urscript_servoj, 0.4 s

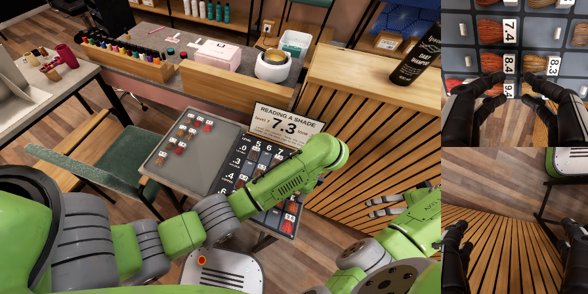R joints 48 -17 79 51 118 151 -20, 357 -505 75, 0 0 -100, 0 100 0, 126, tips 18 -74 147, 18 74 147, -18 74 147, -18 -74 147. L joints -52 11 49 52 122 146 -21, 383 -193 55, -1 0 -100, 97 -24 -1, 23, tips 19 19 147, 18 -20 147, -18 -19 146, -18 19 146. Torso joints 658. Base. Head 10 56. Camera 101 9 692, 54 10 -83, 18 -98 0
servoj([0.8372, -0.2927, 1.3870, 0.8909, 2.0558, 2.6273, -0.3523]) # right
rq_move(0) # right
set_thumb([0.018, -0.074, 0.147]) # right
set_index([0.018, 0.074, 0.147]) # right
set_middle([-0.018, 0.074, 0.147]) # right
set_ring([-0.018, -0.074, 0.147]) # right
servoj([-0.9054, 0.1932, 0.8567, 0.9037, 2.1265, 2.5536, -0.3591]) # left
rq_move(208) # left
set_thumb([0.019, 0.019, 0.147]) # left
set_index([0.018, -0.020, 0.147]) # left
set_middle([-0.018, -0.019, 0.146]) # left
set_ring([-0.018, 0.019, 0.146]) # left
set_torso([0.658])
set_base([0.000, 0.000, 0.0000])
set_head([0.1811, 0.9824])

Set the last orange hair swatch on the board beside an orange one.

servoj([0.8380, -0.2920, 1.3861, 0.8909, 2.0565, 2.6267, -0.3524]) # right
servoj([-0.7115, 0.1142, 0.9539, 0.8919, 2.1041, 2.5752, -0.5555]) # left
rq_move(207) # left
set_thumb([0.019, 0.020, 0.147]) # left
set_base([0.000, 0.000, -0.0001])
